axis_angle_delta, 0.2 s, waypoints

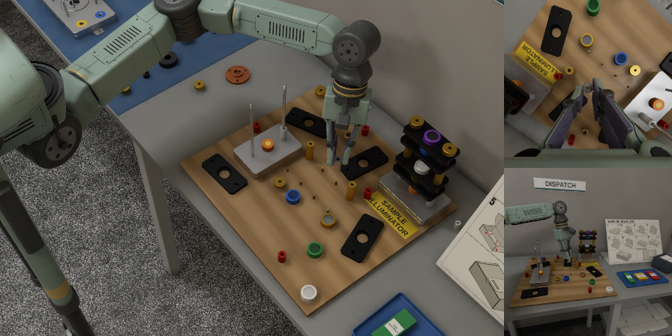R 676 -327 899, -21 -15 -97, -58 82 -1, 15. Base. Camera 35 -824 1909, 38 46 -80, 76 -65 -1

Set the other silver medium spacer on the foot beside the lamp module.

position: -1.0 1.6 5.3; rotation: 0.41 0.86 -0.31 0.2; gripper: 0.0
base: 0.0 0.0 0.0
